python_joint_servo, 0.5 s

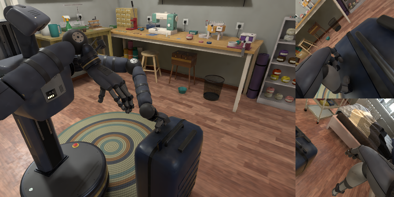R joints 108 34 -74 105 -105 100 -113, 526 -124 952, 0 0 -100, 100 0 0, 96, tips 15 -12 123, 21 106 124, 4 106 125, -13 107 122, -28 104 102. L joints 84 24 -109 80 59 -98 137, 593 214 607, 2 9 -100, -24 -97 -10, 25, tips 16 -19 106, 16 -75 107, 6 -44 74, -10 -40 66, -21 -39 59. Torso joints 439. Camera 824 -573 1268, -33 81 -49, 93 37 -1
right.servo_j([1.879, 0.597, -1.286, 1.833, -1.827, 1.739, -1.974])
right.gripper.move(0.096)
right.move_thumb(0.015, -0.012, 0.123)
right.move_index(0.021, 0.106, 0.124)
right.move_middle(0.004, 0.106, 0.125)
right.move_ring(-0.013, 0.107, 0.122)
right.move_little(-0.028, 0.104, 0.102)
left.servo_j([1.468, 0.423, -1.895, 1.397, 1.028, -1.719, 2.385])
left.gripper.move(0.025)
left.move_thumb(0.016, -0.019, 0.106)
left.move_index(0.016, -0.075, 0.107)
left.move_middle(0.006, -0.044, 0.074)
left.move_ring(-0.010, -0.040, 0.066)
left.move_little(-0.021, -0.039, 0.059)
torso.move(0.439)

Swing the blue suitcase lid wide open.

right.servo_j([1.884, 0.590, -1.285, 1.822, -1.823, 1.742, -1.979])
left.servo_j([1.495, 0.542, -1.949, 1.589, 1.025, -1.721, 2.468])
left.gripper.move(0.027)
left.move_thumb(0.016, -0.018, 0.107)
left.move_index(0.016, -0.076, 0.107)
left.move_little(-0.021, -0.039, 0.060)
torso.move(0.436)
